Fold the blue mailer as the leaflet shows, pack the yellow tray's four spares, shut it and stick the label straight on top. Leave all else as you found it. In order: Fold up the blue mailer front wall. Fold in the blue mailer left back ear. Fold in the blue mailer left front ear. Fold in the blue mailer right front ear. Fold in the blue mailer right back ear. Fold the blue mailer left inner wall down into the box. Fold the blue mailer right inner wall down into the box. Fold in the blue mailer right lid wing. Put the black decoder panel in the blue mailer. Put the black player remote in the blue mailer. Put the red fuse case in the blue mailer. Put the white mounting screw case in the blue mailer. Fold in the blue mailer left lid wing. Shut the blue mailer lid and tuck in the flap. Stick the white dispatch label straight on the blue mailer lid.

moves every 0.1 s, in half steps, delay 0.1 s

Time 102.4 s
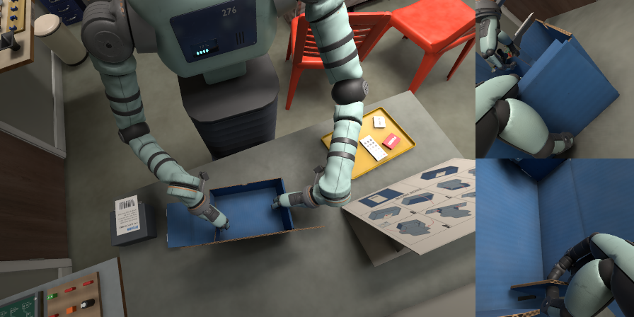C568 R466689269488597479582498442000t511530591i517542592m505539552e400658340 L517697286484599497598516514018t512475604i517445605m503443604e567646356

L511530503504502501500
Rt508520486 L510530504504500501500
L510530504504500499500
L510530504504502499500
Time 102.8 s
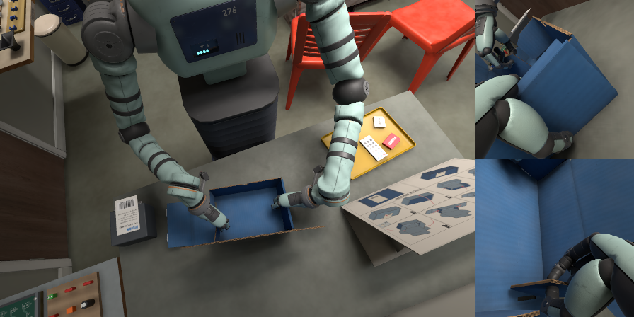C568 R466689269488597479582498442000t511530591i517542592m505539552e400658340 L518697286488599498598512514017t512473604i517445605m503443604e567646355

L508530503504500499500
L508530503504500501500
hold
hold
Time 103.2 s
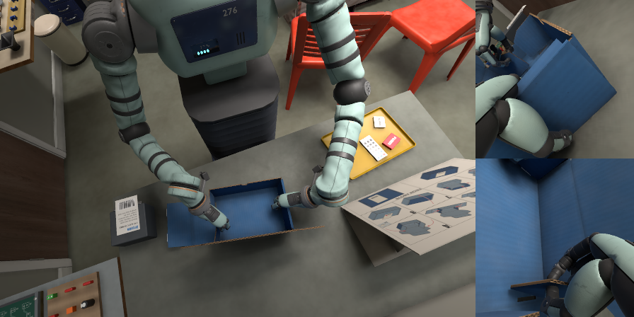C568 R466689269488597479582498442000t511530591i517542592m505538552e400658340 L518697286491600499599509514015t512472603i517446604m503443604e567646355

Lt501495498i500501499m500499500
L507528504504500507500t501497499
Rt509520486i504485487 Lt501498499i500499500m500498500
L506530503504500501500t501498500
L506530503504500496500t501498500
